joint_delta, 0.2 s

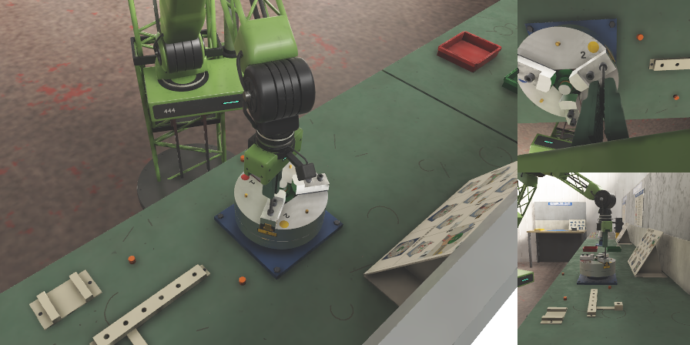R joints -6 29 92 0 59 -33, 849 78 187, 0 -1 -100, 64 -77 0, 5. Torso joints 567. Base. Camera 1393 -103 838, -67 19 -72, 25 97 2

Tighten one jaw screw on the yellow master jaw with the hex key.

R501499502506498696495 B500500500
